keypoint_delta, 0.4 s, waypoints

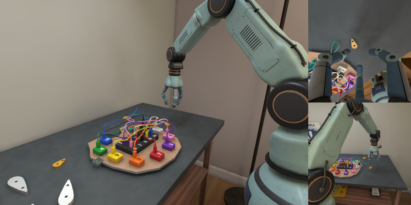R 106 259 918, -1 100 0, 91 1 -41, 50, tips 0 -33 146, 29 17 146, -28 17 147. Base. Camera 1143, 1 27 96, 100 -3 0

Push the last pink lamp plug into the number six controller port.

R503489502497501502505501498t500500500i500500500m499501500
